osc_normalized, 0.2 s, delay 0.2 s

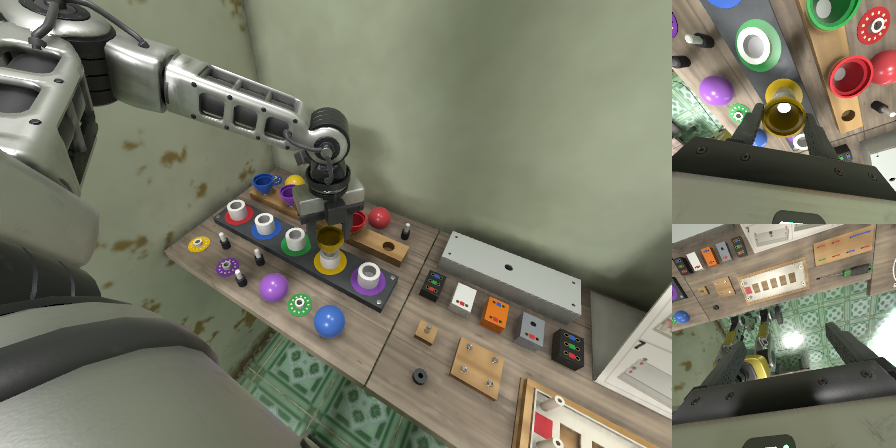R 264 -305 1211, 0 0 -100, 0 -100 0, 110. L 392 245 918, 0 0 -100, 79 -61 0, 55. Base. Head 33 46. Camera 107 44 1311, 58 38 -72, 55 -84 0

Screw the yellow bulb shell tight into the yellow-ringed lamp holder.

[0.000, 0.000, 0.000, 0.000, 0.000, 0.000, -1.00, -0.001, 0.000, 0.005, 0.001, -0.002, -0.711, 0.07, 0.000, 0.000, 0.000, 0.000, 0.000]
